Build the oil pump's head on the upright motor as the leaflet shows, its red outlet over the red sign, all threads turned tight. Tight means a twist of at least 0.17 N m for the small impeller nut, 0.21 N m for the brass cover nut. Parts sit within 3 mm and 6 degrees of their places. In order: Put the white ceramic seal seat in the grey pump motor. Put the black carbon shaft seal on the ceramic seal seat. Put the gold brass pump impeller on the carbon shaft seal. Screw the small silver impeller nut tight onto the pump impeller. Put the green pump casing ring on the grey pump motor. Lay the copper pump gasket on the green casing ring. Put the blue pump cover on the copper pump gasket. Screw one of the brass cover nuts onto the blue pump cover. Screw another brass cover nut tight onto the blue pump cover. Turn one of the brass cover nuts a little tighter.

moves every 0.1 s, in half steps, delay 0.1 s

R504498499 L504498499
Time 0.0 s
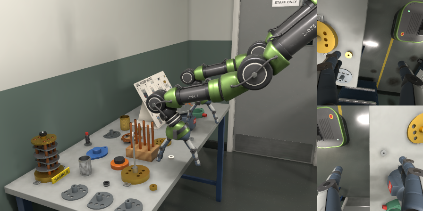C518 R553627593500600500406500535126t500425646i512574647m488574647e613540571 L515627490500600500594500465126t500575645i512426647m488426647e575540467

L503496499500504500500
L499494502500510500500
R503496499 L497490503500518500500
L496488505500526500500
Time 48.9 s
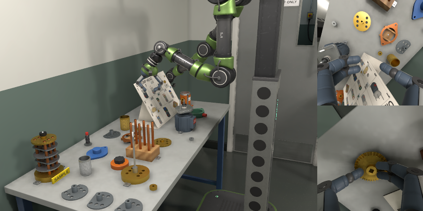C518 R512656776500600500562500421023t500479629i512519630m488519630e578552716 L486595622500600500400500501039t500529630i512473631m488473631e574567580

Rt500504501i500495500m500495500
Rt500504501i500495500m500495500
Rt500504501i500501500m500501500
Rt500499501i500499500m500499500
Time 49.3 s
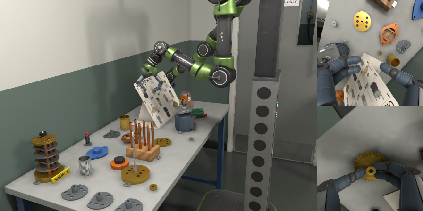C518 R512656776500600500562500421015t500483629i512515631m488515631e578552716 L487595621500600500400500501039t500529630i512473631m488473631e575567580

Rt500502498i500497498m500497498
Rt500505497i500493497m500494497
Rt500508495i500492496m500493496
Rt500507497m500493497
Rt500507497
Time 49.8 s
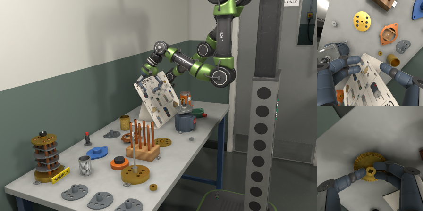C518 R512656776500600500562500421014t500484628i512515630m488515630e578552716 L486595622500600500400500501039t500529630i512473631m488473631e574567580

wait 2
R503484497
R505464497
R506434496500502500500
R507410492500504500500
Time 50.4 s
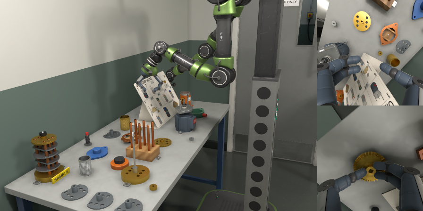C518 R512653776500600500562500421013t500484628i512515631m488515631e580554714 L486595622500600500400500501039t500529630i512473631m488473631e575567580

R511388487500506500500
R512374483500508500500
R515368480500510500500
R518366478498510499500
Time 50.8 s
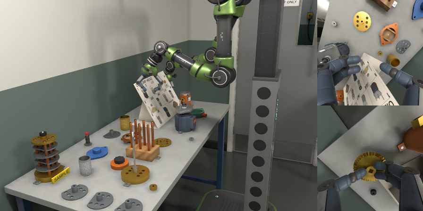C518 R514634774500600500558500419013t500484628i512515631m488515631e589560706 L487595622500600500400500501039t500529630i512473631m488473631e575567580

R521368475498508499500
R524368472498506499500
R528372465499506497500
R532372460499506497500
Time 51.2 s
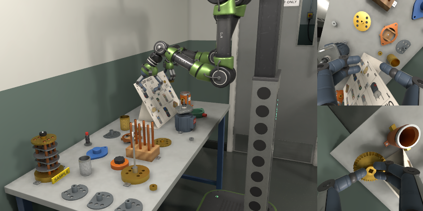C518 R517611769500600499555499416013t500484628i512515631m488515631e594563701 L486595622500600500400500501039t500529630i512473631m488473631e574567580

R538378454
R543384447498500499500
R551406428498494499500
R555430411498486499500
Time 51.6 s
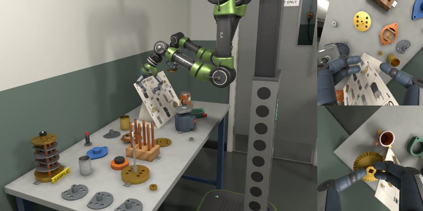C518 R524590761500600499553499415013t500484628i512515631m488515631e597564698 L486595622500600500400500501039t500529630i512473631m488473631e575567580

R549464390499480497500
R536488377499474497500
R520504370499472497500
R508512368498470499500
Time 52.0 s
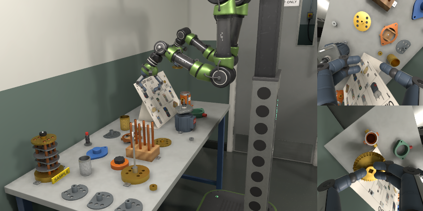C518 R532584742501600499563498423013t500484628i512515631m488515631e606567689 L487595622500600500400500501039t500529630i512473631m488473631e574567580

R498514367498468499500
R491516367496468499500
R487516367496468499500
R485518367498468499500
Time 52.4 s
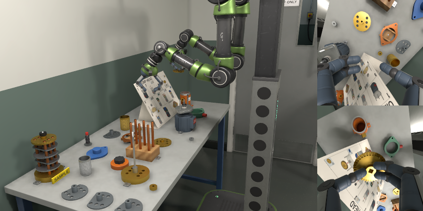C518 R531587719502600498577497436013t500484628i512515631m488515631e616568682 L486595621500600500400500501039t500529630i512473631m488473631e574567580

R485518367498468499500
R482516368498466499500
R482518368498466499500
R482520368498466499500t500505498m500493496
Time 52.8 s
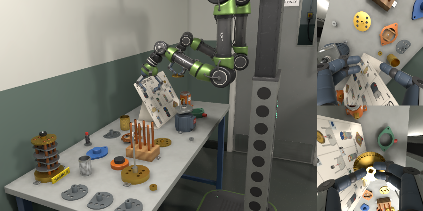C518 R528590695503600499588497453013t500484628i512515631m488515631e621567682 L486595621500600500400500501039t500529630i512473631m488473631e574567580

R485522367498466499500
R489522366498466499500
R494524365498464499500
R500526365499464497500
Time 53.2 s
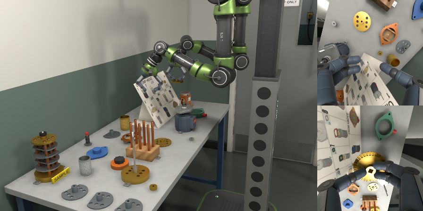C518 R526594672504600499596496472013t500484628i512514631m488514631e620567683 L486595621500600500400500501039t500529630i512473631m488473631e574567580

R508528368499464497500
R517530373498464499500 L502498501
R526532389498466499500
R533530408498472499500
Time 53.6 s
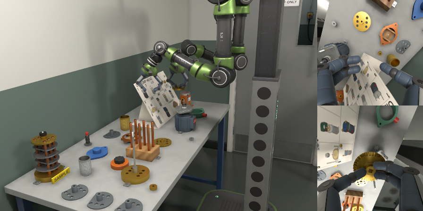C518 R527599650505600501600495493013t500484628i512514631m488514631e617568682 L486595621500600500400500501039t500529630i512473631m488473631e574567580

R532526435498478499500
R529520457498484499500
R518510478
R509502490
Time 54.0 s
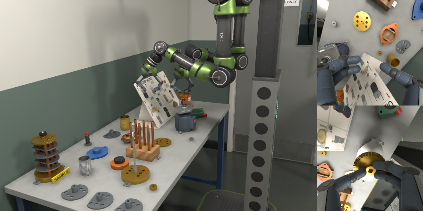C518 R532604639506600501600494506013t500484628i512514631m488514631e618568682 L486595622500600500400500501039t500529630i512473631m488473631e574567580

hold
hold
hold
R503512499499504497500
R505528497497506495500
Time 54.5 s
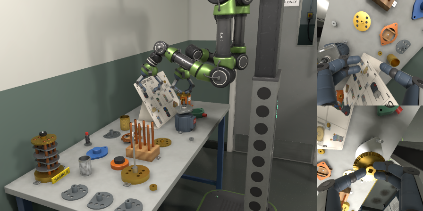C518 R533604638506600500600494507013t500484628i512514631m488514631e618568683 L486595622500600500400500501039t500529630i512473631m488473631e574567580

R505542497
R504548499
R504552499
R504550501
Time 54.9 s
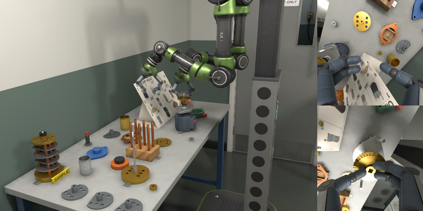C518 R533610637508600499600492504013t500484628i512514631m488514631e619568683 L486595622500600500400500501039t500529630i512473631m488473631e574567580

R502540501
R503532499
R503526499
hold
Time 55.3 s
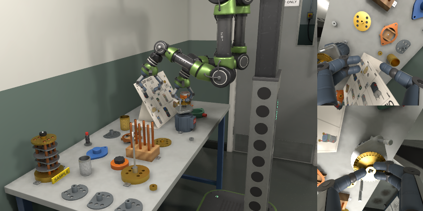C518 R533617638508600499600492505013t500484628i512515630m488514630e619567683 L487595622500600500400500501039t500529630i512473631m488473631e574567580

hold
hold
R504512499
R504514499t500503500i500493497m500494497
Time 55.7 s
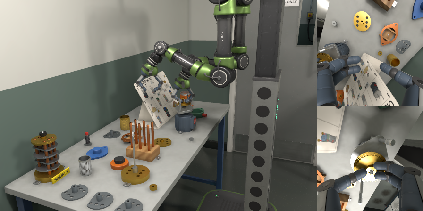C518 R533618638508600499600492504013t500485627i512515630m488515630e619567683 L487595622500600500400500501039t500529630i512473631m488473631e574567580

R504510499t500501500i500498499m500498499
R504506499t500499500i500501500m500501500
R504502499t500498500i500502500m500502500
R504496499t500496501i500504500m500504500
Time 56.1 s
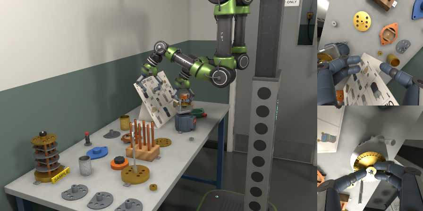C518 R533618638508600499600492504013t500485626i512516630m488515630e619568683 L486595622500600500400500501039t500529630i512473631m488473631e574567580

R504482499t500495501i500505500m500505500
R506464502501502498500t500489502i500509500m500508500
R505444516500506500500t500492502i500507500
R507432536502512501500t500495502
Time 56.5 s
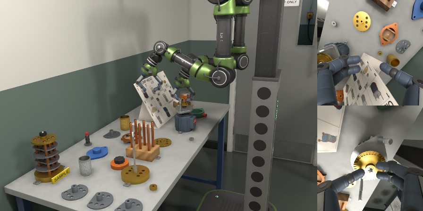C518 R533615637508600499600492504025t500479627i512521630m488521630e619568683 L486595621500600500400500501039t500529630i512473631m488473631e574567580

R511438569502520501500i500501500
R516448598501528503500m500501501
R518462619501536503500
R519472626501540503500
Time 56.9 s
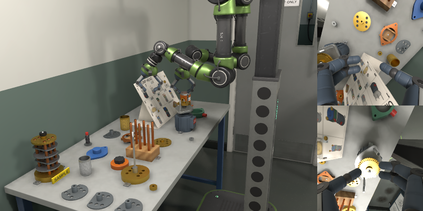C518 R534605648508600498599492493034t500474629i512526630m488525630e623567685 L486595621500600500400500501039t500529630i512473631m488473631e574567580

R519480628501542503500
R519486626501544503500
R518490624503546503500
R519490622503546503500
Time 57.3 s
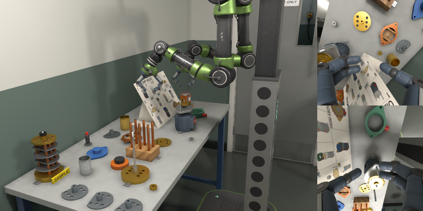C518 R537600670506600496595494469034t500474629i512525630m488525631e632566686 L486595622500600500400500501039t500529630i512473631m488473631e574567580

R518490619504546501500
R518492619504546501500
R518492619506546502500
R519492622506544502500
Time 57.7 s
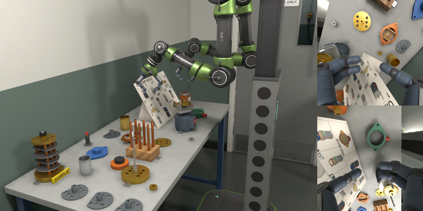C518 R540599692503600496582495443034t500474629i512525630m488525631e636566682 L486595622500600500400500501039t500529630i512473631m488473631e574567580

R518490626506544502500
R517490628504544501500
R517490628504542501500
R518492626504538501500
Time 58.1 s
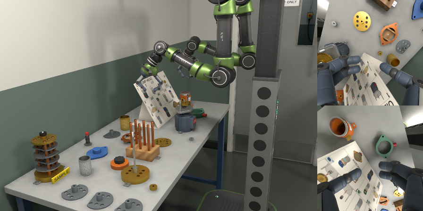C518 R543597714501600497564497423034t500474629i512525630m488525631e633566677 L486595622500600500400500501039t500529630i512473631m488473631e574567580

R517492615504532501500
R515492602504526501500
R511494575504518499500
R508496553504512499500
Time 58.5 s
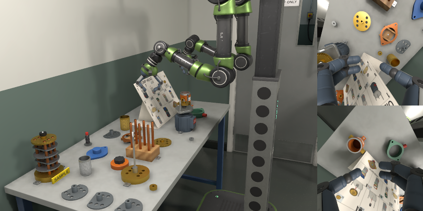C518 R546596734500600498547498412034t500474629i512525630m488525631e624567678 L486595622500600500400500501039t500529630i512473631m488473631e574567580

R505498529
R504498512502504501500
hold
hold
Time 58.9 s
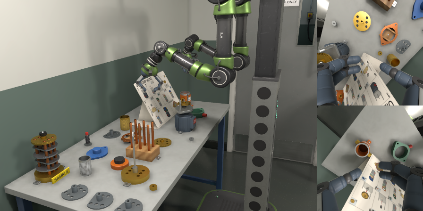C518 R547595742500600499542499409034t500474629i512525630m488525631e621567679 L486595622500600500400500501039t500529630i512473631m488473631e574567580

hold
B499502498
B494508491
R501498498 B488517482
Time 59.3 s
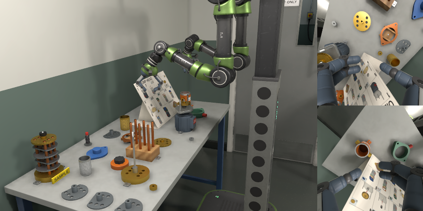C518 R547596742500600499541499409034t500474629i512525630m488525631e622567679 L486595622500600500400500501039t500529630i512473631m488473631e574567580

B482526473
B477534465
B472541458
B469547452
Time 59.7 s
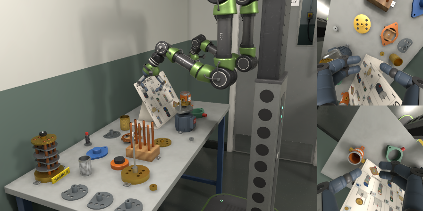C518 R561596732500600499532499405034t500474629i512525630m488525631e628567665 L489595618500600500401500510039t500529630i512473631m488473631e573567570

B467551447
B465554444
B464555443
B465555443
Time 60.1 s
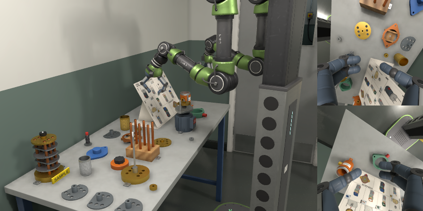C518 R582595711500600499517499401034t500474629i512525630m488525631e637567636 L493595611500600500404500527039t500529630i512473631m488473631e567567550

B466553445
B467550448
B470545453
B474539459
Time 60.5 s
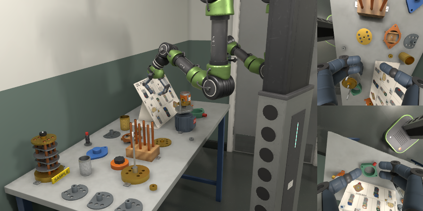C518 R600595687500600500500500400034t500474629i512525630m488525631e641567604 L495595603500600500409500542039t500529630i512473631m488473631e558567531

B479531467
B484523475
B490515484
B496506493
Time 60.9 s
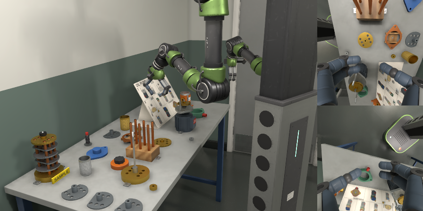C518 R607595672500600500491500400034t500474629i512525630m488525631e641567583 L495595599500600500414500551039t500529630i512473631m488473631e551567520

hold
hold
hold
hold
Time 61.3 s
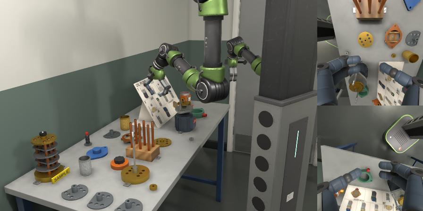C518 R608596673500600500490499401034t500474629i512525630m488525631e641567581 L496595600500600500414500551039t500529630i512473631m488473631e550567519

hold
hold
hold
hold
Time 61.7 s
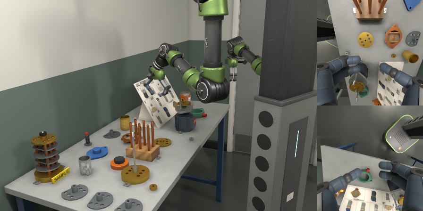C518 R608595672500600500490500401034t500474629i512525630m488525631e641567581 L496595599500600500414500551039t500529630i512473631m488473631e550567519

hold
L515500499
L530506497
L550524495
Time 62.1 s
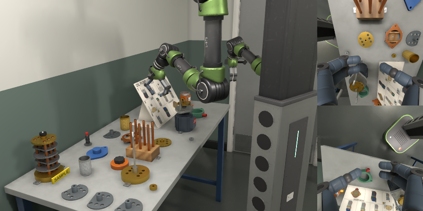C518 R608596673500600500490500401034t500474629i512525630m488525631e641567581 L497595599500600500414500551039t500529630i512473631m488473631e550567519

L564546496
L579568497
L587582497
L592592497
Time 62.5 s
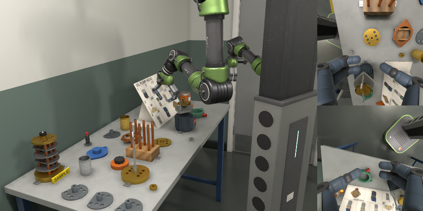C518 R608595672500600500490500401034t500474629i512525630m488525631e641567581 L508604599499600500414500551039t500529630i512473631m488473631e552567512

L592596497
L587596497
L585598497
L582600495501498498500
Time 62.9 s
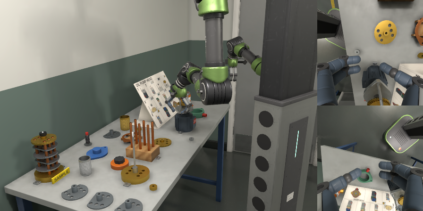C518 R608595673500600500490500401034t500474629i512525630m488525631e641567581 L524621599499600500414499551039t500529630i512473631m488473631e551566505

L577602496
L563596495
L547586497
L530566497
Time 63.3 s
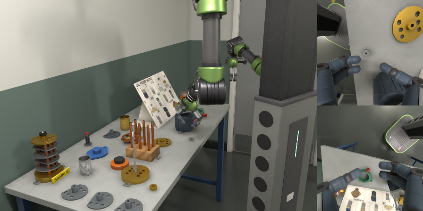C518 R608595673500600500490500401034t500474629i512525630m488525631e641567581 L537638598499600500414500550039t500529630i512473631m488473631e547566505

L517548499
L507528498
hold
hold
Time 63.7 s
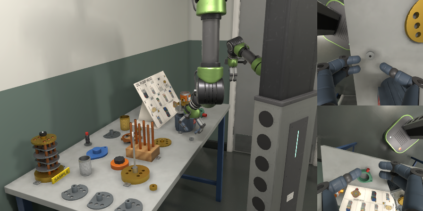C518 R608595673500600500490500401034t500474629i512525630m488525631e641567581 L540647598500600500414500550039t500529630i512473631m488473631e546566507

hold
L499514497
L496530499
L496544499
L498548499
